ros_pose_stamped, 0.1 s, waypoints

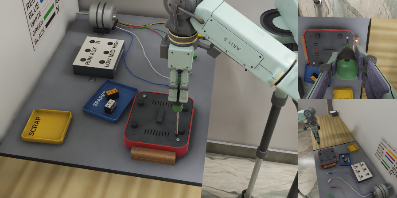R 525 159 233, 0 0 -100, 25 97 0, 31. Base. Camera 659 885 886, -6 -73 -68, -100 8 0
pose: {position: {x: 0.5246, y: 0.1589, z: 0.2333}, orientation: {x: -0.125, y: -0.992, z: 0.001, w: 0.001}}
gripper: {position: 0.0308}
base: {forward: 0.0000, left: 0.0000, turn_left: 0.000}

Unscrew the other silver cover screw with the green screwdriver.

pose: {position: {x: 0.5207, y: 0.1584, z: 0.2206}, orientation: {x: -0.172, y: -0.985, z: 0.001, w: 0.001}}
gripper: {position: 0.0002}
base: {forward: 0.0001, left: -0.0001, turn_left: 0.000}
